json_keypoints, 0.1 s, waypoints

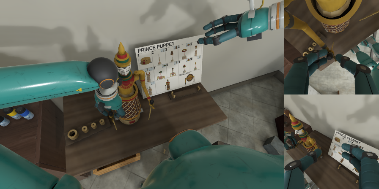R 442 -111 465, 55 59 -59, 74 -68 1, 48, tips 0 -33 146, 12 32 147, -12 32 146. L 338 227 239, 7 6 -100, -58 -81 -9, 19, tips 0 18 145, 12 -18 147, -12 -18 146. Base. Camera 87 169 709, 55 -13 -82, -18 -98 3
{"right": {"points": [376.2, -182.6, 535.6, 417.2, -88.4, 464.8, 467.5, -134.6, 465.4], "thumb": [0.0, -33.2, 145.5], "index": [11.5, 31.9, 146.5], "middle": [-11.5, 32.3, 146.4]}, "left": {"points": [328.9, 219.9, 358.9, 326.1, 211.5, 237.7, 348.9, 243.2, 241.3], "thumb": [0.0, 18.3, 145.4], "index": [11.5, -17.8, 146.6], "middle": [-11.5, -18.1, 146.3]}, "base": [0.0, 0.0, 0.000]}

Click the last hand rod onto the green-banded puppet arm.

{"right": {"points": [377.3, -183.1, 536.1, 417.6, -89.0, 464.7, 468.1, -135.1, 465.2], "thumb": [0.0, -33.2, 145.6], "index": [11.5, 32.3, 146.6], "middle": [-11.5, 32.2, 146.4]}, "left": {"points": [329.3, 220.3, 359.0, 325.8, 211.0, 237.6, 350.0, 244.5, 241.4], "thumb": [0.0, 19.6, 145.4], "index": [11.5, -19.6, 146.6], "middle": [-11.5, -19.1, 146.3]}, "base": [0.0, -0.3, 0.000]}
